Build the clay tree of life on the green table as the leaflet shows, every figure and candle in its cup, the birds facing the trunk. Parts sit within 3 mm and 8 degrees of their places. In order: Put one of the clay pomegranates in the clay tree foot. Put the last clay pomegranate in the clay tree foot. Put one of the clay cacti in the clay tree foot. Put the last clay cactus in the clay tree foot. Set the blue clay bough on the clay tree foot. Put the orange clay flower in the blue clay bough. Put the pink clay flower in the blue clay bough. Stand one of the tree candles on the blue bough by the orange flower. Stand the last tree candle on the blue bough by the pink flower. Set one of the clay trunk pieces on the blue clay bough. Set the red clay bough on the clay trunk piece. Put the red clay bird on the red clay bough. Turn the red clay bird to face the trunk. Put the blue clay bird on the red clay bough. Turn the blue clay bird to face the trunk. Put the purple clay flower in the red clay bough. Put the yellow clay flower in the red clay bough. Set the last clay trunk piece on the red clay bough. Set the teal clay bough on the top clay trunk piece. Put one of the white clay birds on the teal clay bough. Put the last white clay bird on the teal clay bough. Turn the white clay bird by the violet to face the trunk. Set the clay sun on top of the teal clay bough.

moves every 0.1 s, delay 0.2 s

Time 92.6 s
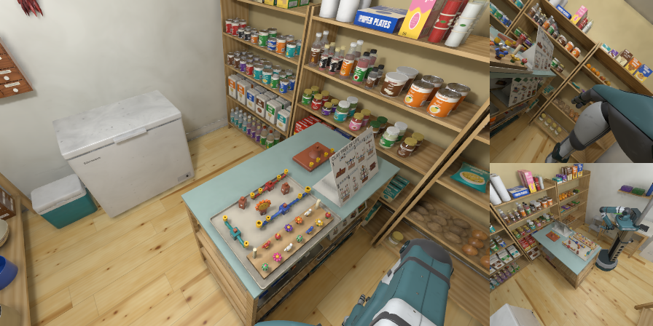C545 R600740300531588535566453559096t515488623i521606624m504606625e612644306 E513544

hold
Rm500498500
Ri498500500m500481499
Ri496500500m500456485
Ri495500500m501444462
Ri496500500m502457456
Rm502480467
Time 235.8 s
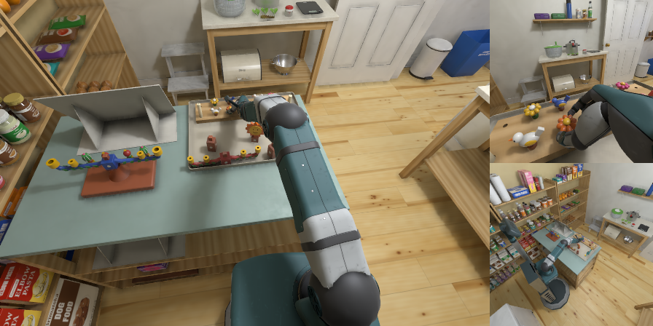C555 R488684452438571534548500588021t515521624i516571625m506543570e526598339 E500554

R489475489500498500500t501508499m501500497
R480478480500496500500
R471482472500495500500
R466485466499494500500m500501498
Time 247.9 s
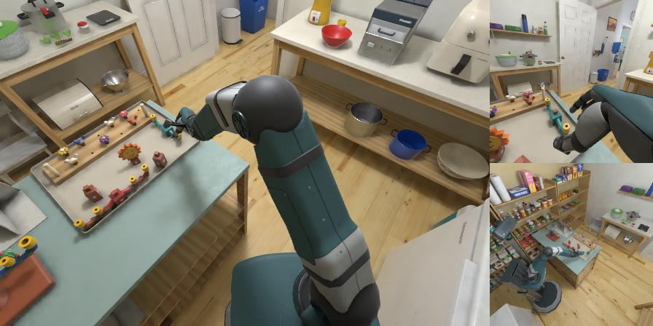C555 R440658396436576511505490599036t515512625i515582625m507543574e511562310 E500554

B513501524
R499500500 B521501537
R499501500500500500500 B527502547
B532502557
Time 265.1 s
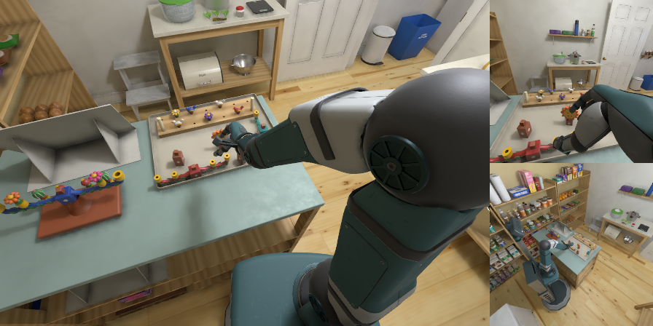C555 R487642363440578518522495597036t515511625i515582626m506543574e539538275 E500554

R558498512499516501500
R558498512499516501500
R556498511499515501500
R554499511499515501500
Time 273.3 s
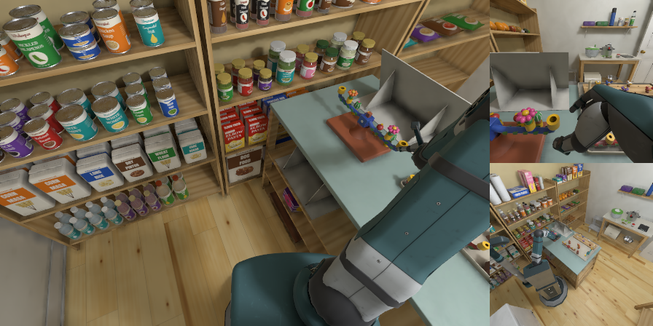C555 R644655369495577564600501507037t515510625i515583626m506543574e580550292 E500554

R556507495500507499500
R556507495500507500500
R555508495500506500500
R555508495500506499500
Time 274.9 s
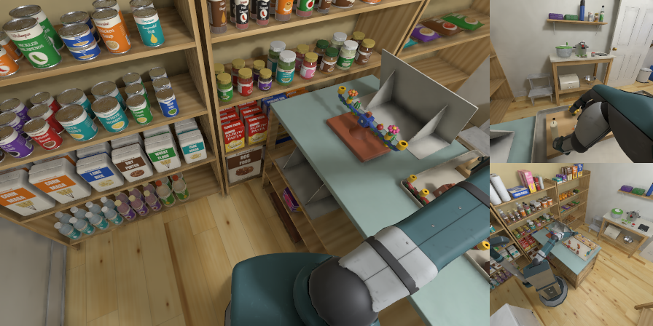C555 R722668365513577563598500479037t515510625i515583626m506543574e617591297 E500554

R500501500
hold
hold
hold
R501506505t500511500i500489500
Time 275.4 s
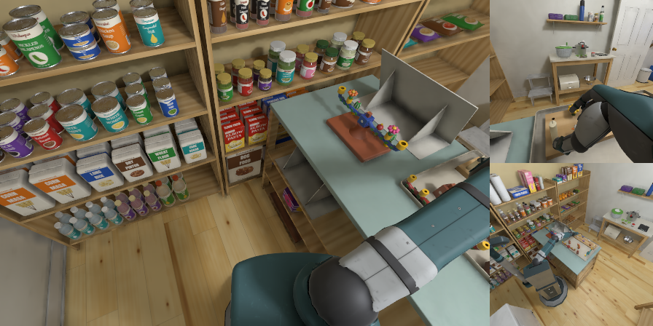C555 R723669365514577563598500479037t515510625i515583626m506543574e617592298 E500554

R501512510500499500500
R502516514500498500500t500506500i500493500
R503516514t500506499i500495499m500500499
R502514512500499500500t500503499i500498499m500501500
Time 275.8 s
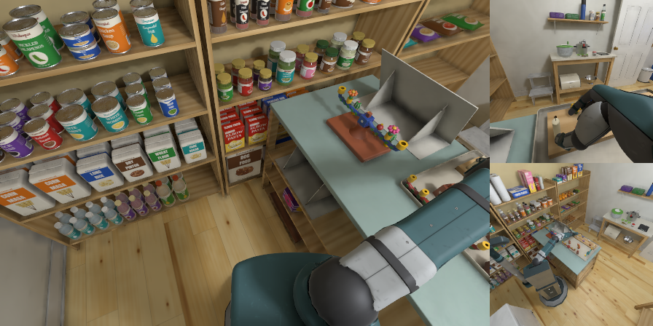C555 R723672367513577563598500480024t515519625i515574626m506543574e618595299 E500554

R502511509500499500500t500502499i500495499m500500499
R501507506t500504499i500492499m500500497
R501505504
Rt500498501i500502501m500500501
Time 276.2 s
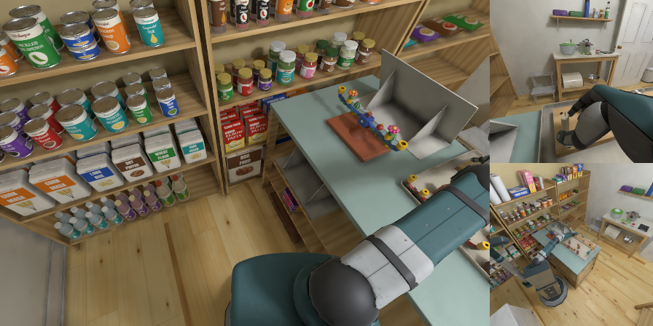C555 R724678372511577563598501482019t516522624i516570625m506544574e619603301 E500554

Rt500498501
hold
hold
Rt500506500i500493499
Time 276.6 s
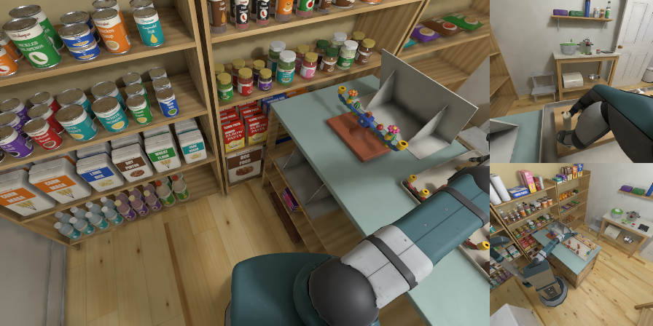C555 R724679373511577563598500482019t515522624i516570626m506543574e619606302 E500554

hold
hold
Rt500505500i500496500
Ri500497500
Rt500504500i500497500
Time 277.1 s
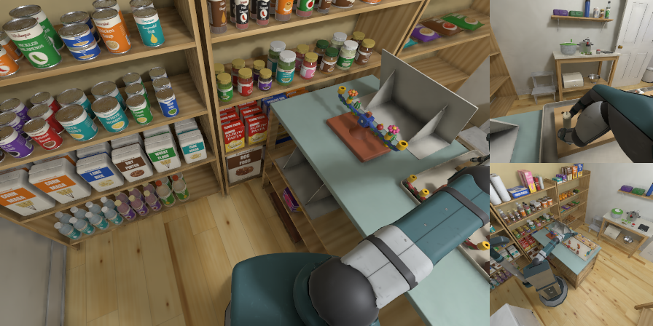C555 R724679373511577563598500482012t516527624i516565625m506543574e619605302 E500554

Rt500504500i500496500
Rt500504500i500496500
Rt499505500i500496500
Rt500503499i500498499
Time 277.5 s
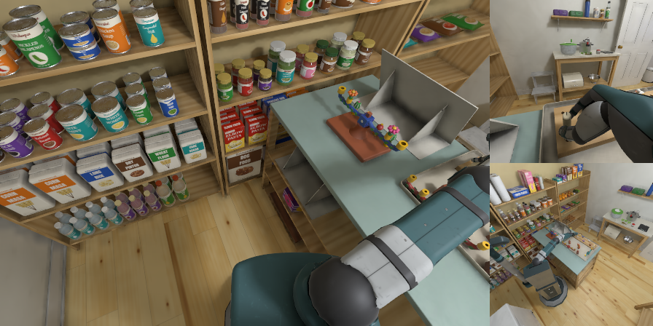C555 R724679373511577563598500482006t516531624i516561625m506543574e619605302 E500554

Rt500506498i501494498m500500497
Rt500506497i501493497
R500497500t500508498i501492498m500500497
R500490500m500500497
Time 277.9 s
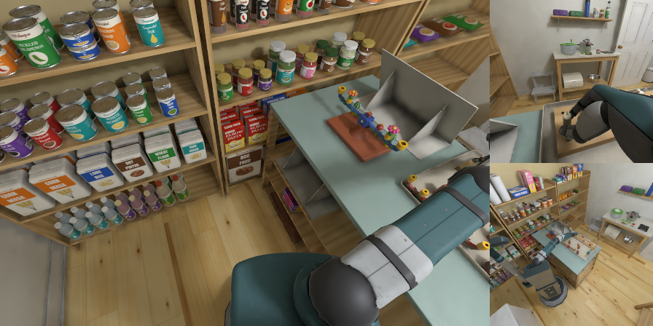C555 R724679373511577563598500482004t515533624i516560625m506544573e619605302 E500554

R500481500t501508498m500500497
R499474500m500500497
R499466500
R500459500m500500497
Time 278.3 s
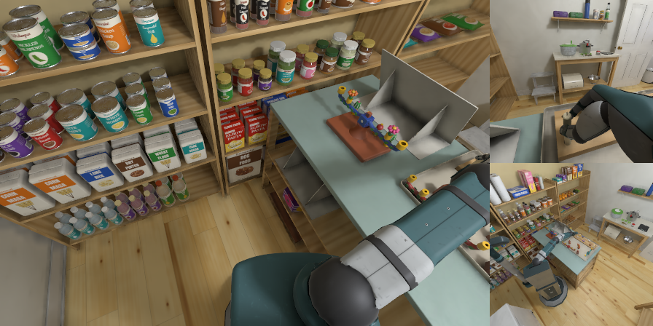C555 R724673373512577563598500482003t515533624i516559625m506544569e619603301 E500554

R496455501
R488452502500499500500
R476454505500498500500m500500497
R465461507500496500500
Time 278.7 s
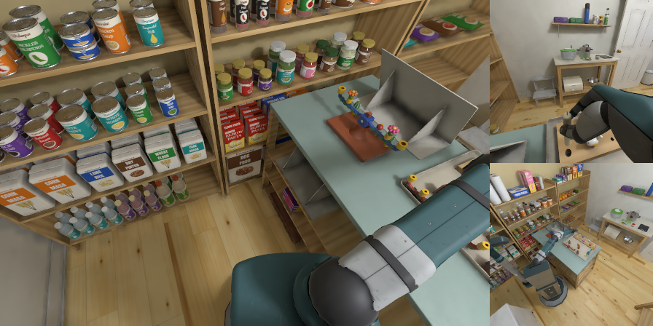C555 R723656373511576563598500482003t515533624i516560626m506544566e616593300 E500554

R457470508499495500500
R451479509499495501500
R448485511500495501500
R446489511500494501500
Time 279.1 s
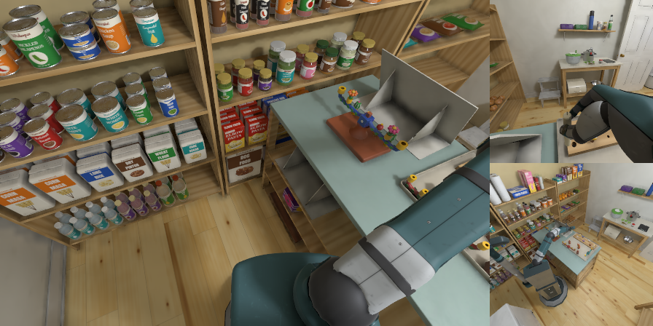C555 R708641375508577564599500487003t515533624i516560626m506544564e607574298 E500554

R446492511499493500500
R445494511499493500500
R446494513500493501500
R446494515500493501500
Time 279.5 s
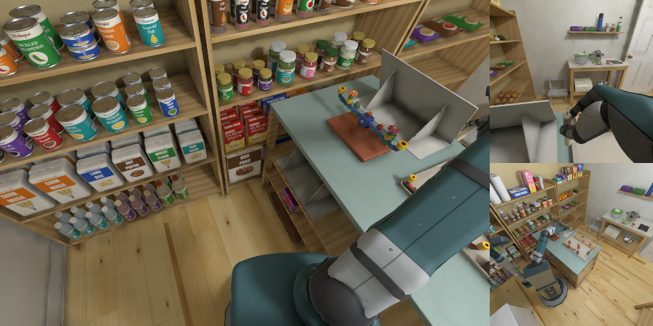C555 R688637379504577564600500494003t515533624i516560626m506544564e594560296 E500554

R447494518500492501500
R448494522500491500500
R450493527499491500500
R453493531499491501500
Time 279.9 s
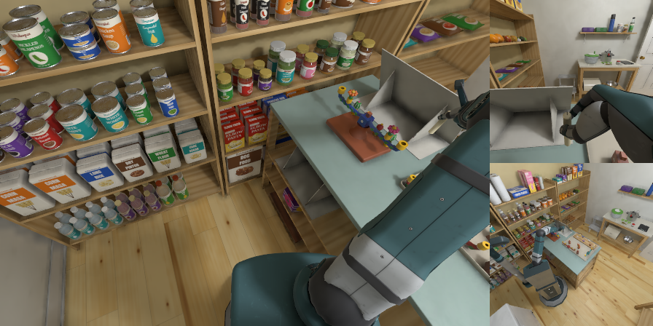C555 R666634384497576565600500505003t515533624i516560626m506544564e583552294 E500554

R456493536500491501500
R460493540500491500500
R464493544500491500500
R468493547500491500500
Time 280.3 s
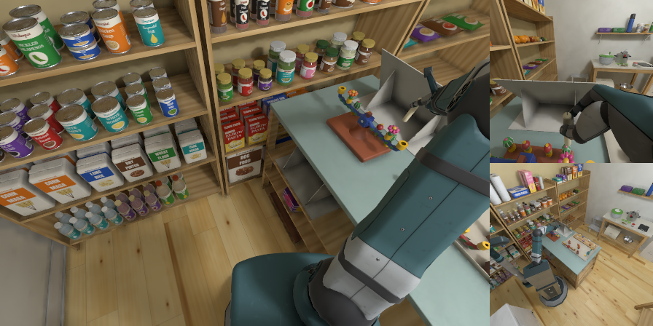C555 R647631396488577563598500518003t515533624i516560626m506544564e576550296 E500554

R472493548500492500500
R474493550500492500500
R476493551501493500500
R476494551501493500500
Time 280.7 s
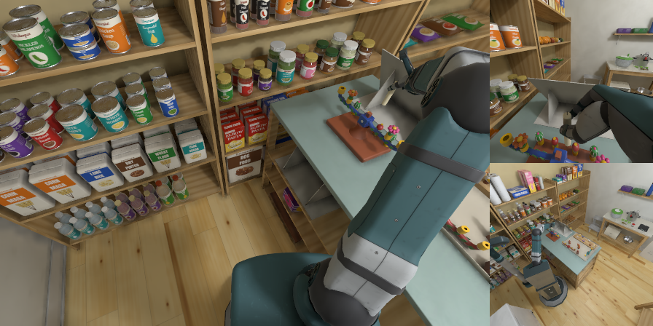C555 R632628417480577560595500532003t515533624i516560626m506544564e574553303 E500554

R477495550501494500500
R477496550501494500500
R478499550501494500500
R478504550500494500500
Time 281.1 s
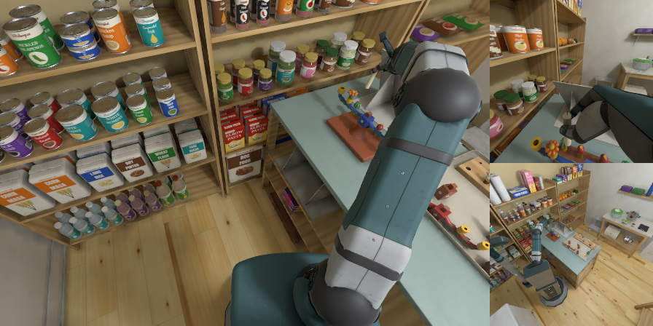C555 R622625439474577558591500541003t515533624i516560626m506544564e574563315 E500554

R481513543500495500500
R487525529501497500500
R493529516
R498525506
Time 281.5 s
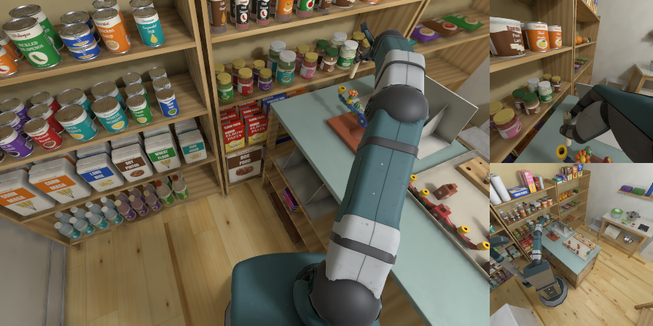C555 R613629457469577555588501548003t515533624i516560626m506544564e574579329 E500554

R500518501
R500512500
R500508500
R500505500
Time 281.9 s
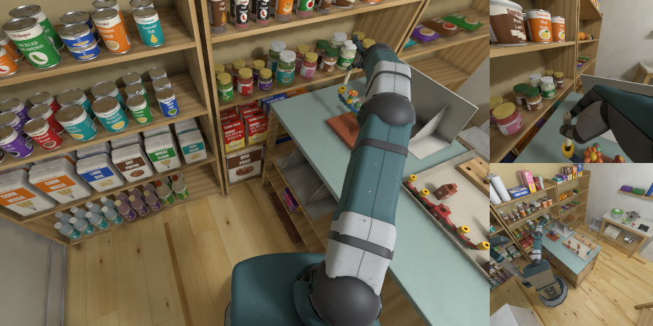C555 R612639460469577556587500548003t515533624i516560626m506544564e574586333 E500554

R500503500
R500502499t502507498m500501500
hold
hold
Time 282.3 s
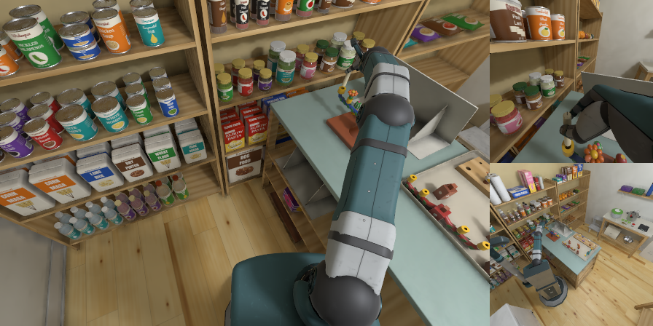C555 R612641460469577556587500548003t515533624i516560626m506544564e574587333 E500554

hold
hold
R499502499501499499500
R498504498
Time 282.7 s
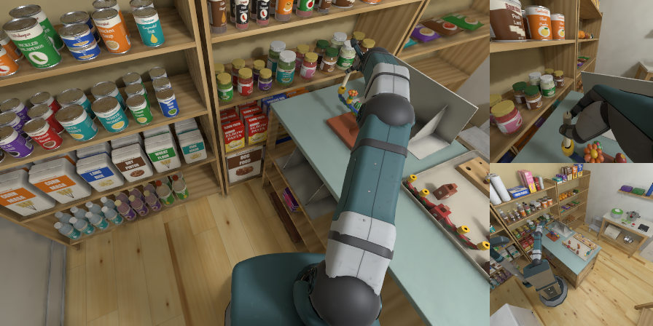C555 R612641460469577556588500548004t516533624i516560626m506545564e574587333 E500554

R499505498
R500505500
R501506502
R502505502
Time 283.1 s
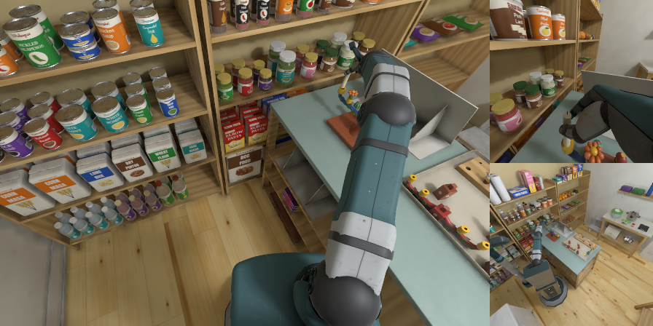C555 R612643460469576557587499549004t516533624i516560626m506545564e574586332 E500554

R501505501
R500505500
R500505500t499506498i501492497
hold
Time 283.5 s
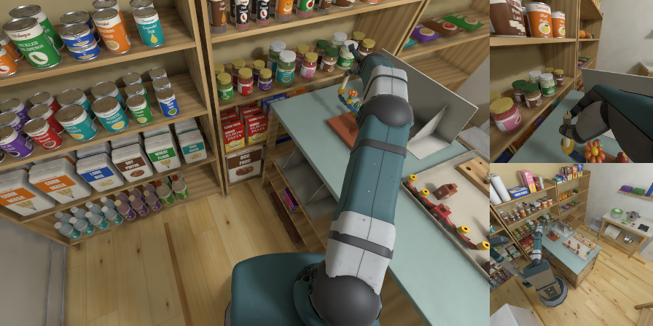C555 R612645460469576557587499549004t516533624i516560626m506545564e574588333 E500554

R500501500
hold
hold
Rt501508498
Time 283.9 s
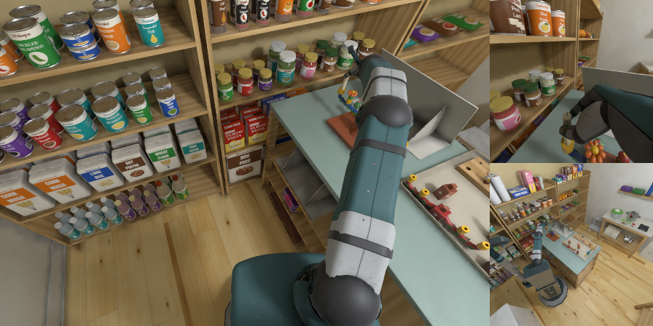C555 R612646460469576557587499549004t515532624i516559625m506545564e574588333 E500554

hold
hold
hold
hold
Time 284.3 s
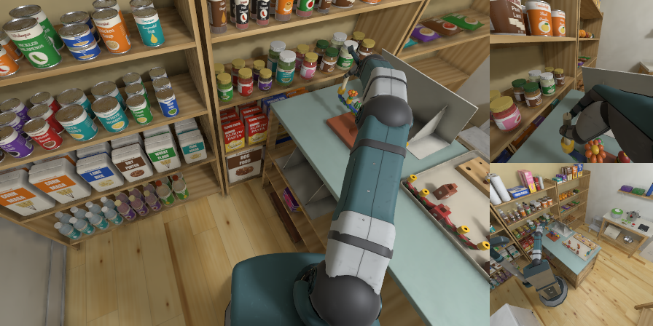C555 R612646460469576557587499549004t515533624i516559625m506545564e574588333 E500554

hold
hold
hold
hold
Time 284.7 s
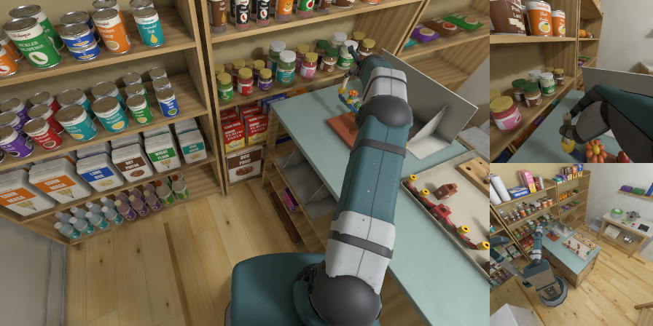C555 R612646460469576557587499549004t515533624i516559625m506545564e574588333 E500554

hold
hold
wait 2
R500504499
R500507499
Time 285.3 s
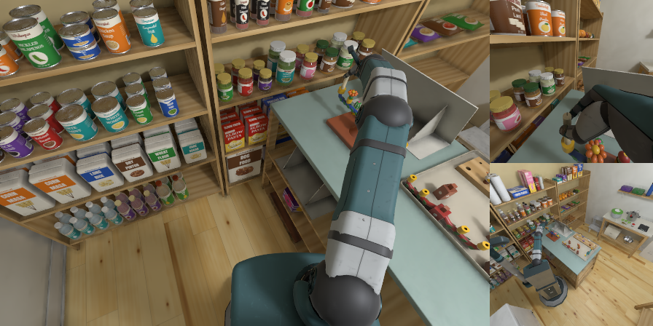C555 R612646460469576557587499549004t515533624i516559625m506545564e574588333 E500554

R500507500
R500505500
hold
hold
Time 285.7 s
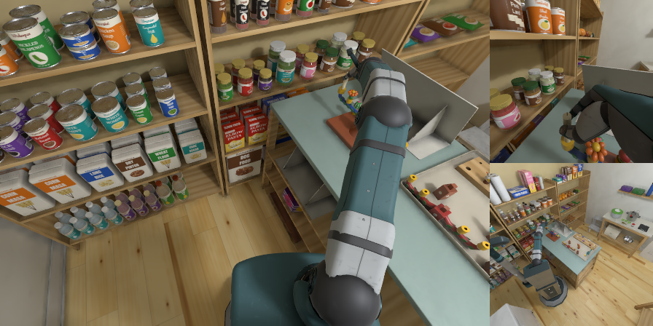C555 R612648460469577556587499549004t515533624i516559625m506545564e574589334 E500554

R501500500
hold
R500500500t501506499i501495499
Rt500502500i500498500
Rt500499500i500501500
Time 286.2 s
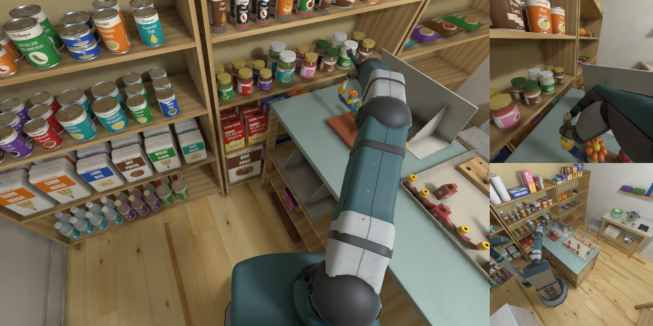C555 R612649460469576557587499549004t515533624i516559625m506545564e574589334 E500554

Rt500497500i500503500
Rt500495499i500505499
Rt500489500i499512500m500501503
Rt500492500i499509500m500499507
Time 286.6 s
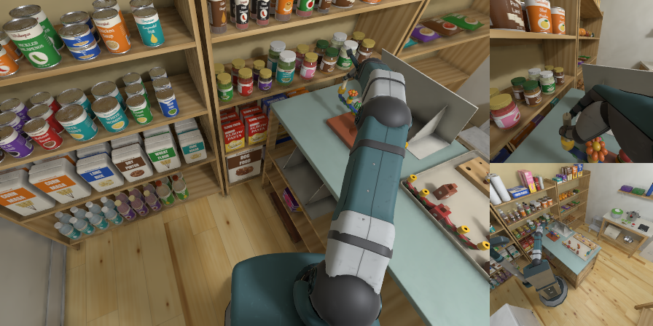C555 R612649460469576557587499549006t515531625i516560625m506545564e574589334 E500554

Rm500499504
Rt500499500m500497505
Rm500499504
R500499500m500499504
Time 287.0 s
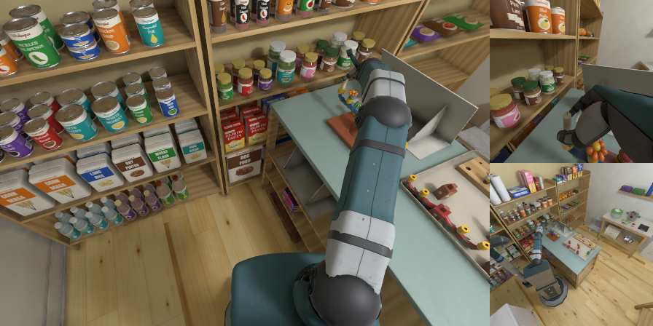C555 R612649460469576557587499549020t515522624i515571625m506544569e574589334 E500554

R500491500
R501483499500500500500m500501502
R507479490500501500500
R515481480500503500500
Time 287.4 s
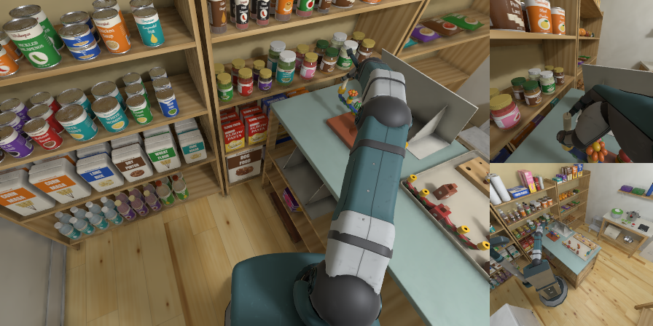C555 R612648460469577556587499549019t515522624i515571625m506543573e574589334 E500554

R523488468501505501500
R530496458502507501500
R535502450502509501500
R538505446501509501500
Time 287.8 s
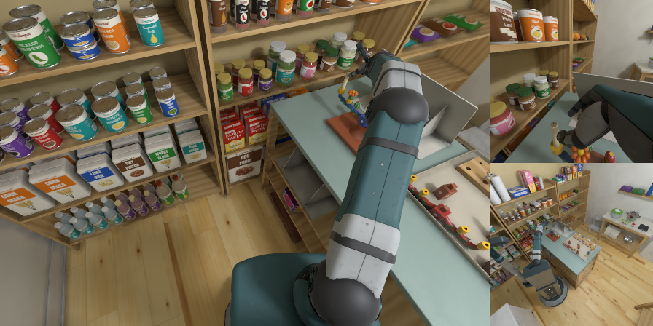C555 R616640455471576558589499546020t515522624i515571625m507543574e575579328 E500554

R540508445501510501500
R540509445501510501500
R540509445501511501500
R540508444502511500500
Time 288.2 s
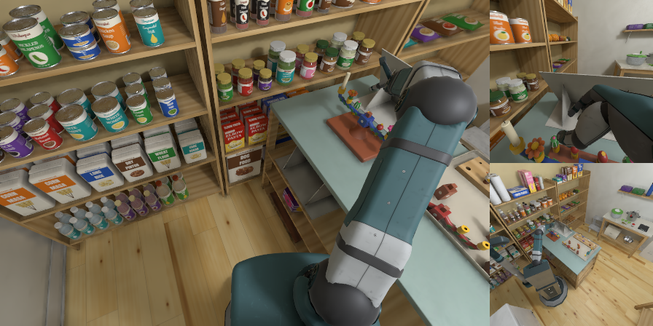C555 R633642431479574564595499532020t515522624i515571625m507544574e579566317 E500554

R541509444502511500500
R541509444501511500500
R541509444501512500500
R540508444502512500500
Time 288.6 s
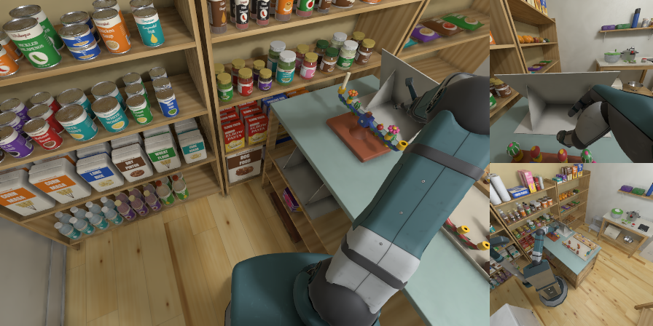C555 R648645410488572569598499519020t515522624i515571625m507544574e583560307 E500554

R540509444502512500500
R541509444502512500500
R541509444502513500500
R541509444502513500500
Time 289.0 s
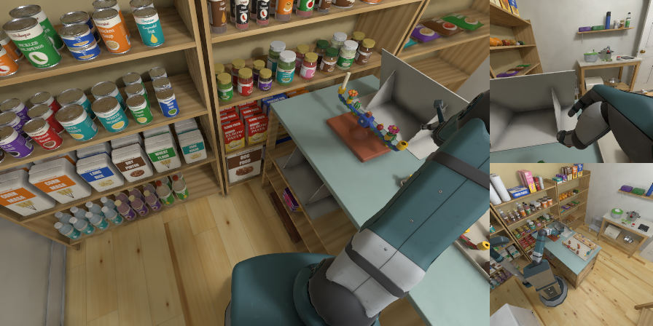C555 R667649385501570572600499500020t515522624i515571625m507544574e589558299 E500554

R541509444502513500500
R540508444502512500500
R540508443501512499500
R540509443501512499500
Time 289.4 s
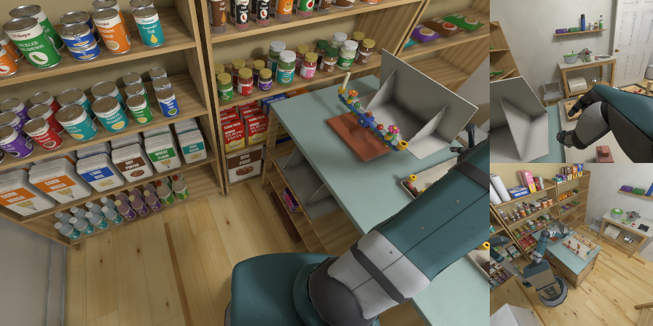C555 R682652364513567573599499483020t515522624i515571625m507544574e595559292 E500554

R541509443502512499500
R540509444502512499500
R540508443502512499500
R540508443502512499500
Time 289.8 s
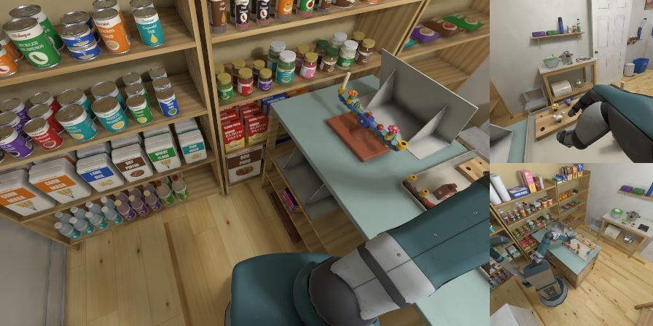C555 R701656339528565571593499464020t515522624i515571625m507544574e603562285 E500554

R540508443502512499500
R539508443502511499500
R539508443502511499500
R539509443502511499500
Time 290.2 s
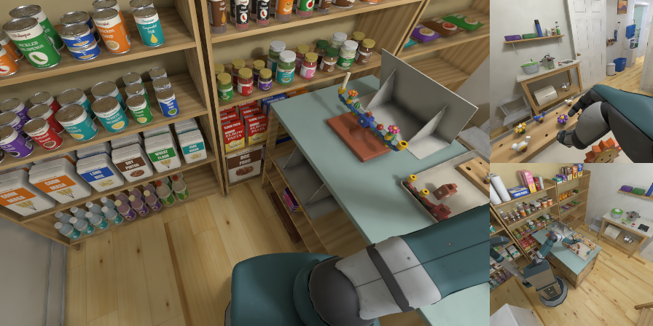C555 R718659316540563567586500449020t515522624i515571625m507544574e611568277 E500554

R539509443501510498500
R539508444501510498500
R536508448501509499500
R532507454501508499500
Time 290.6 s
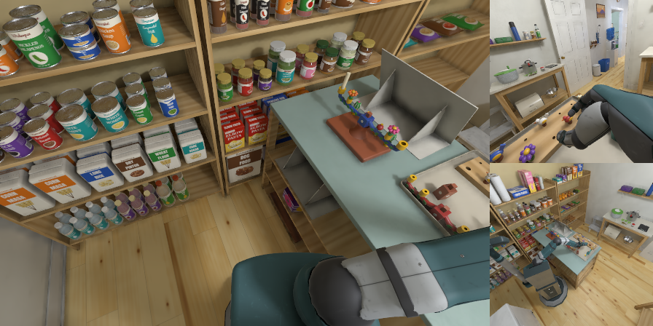C555 R735663293551560562577500436020t515522624i515571625m507544574e619576269 E500554

R526506461501506498500
R520506469501505498500
R515505478501504499500
R510504484
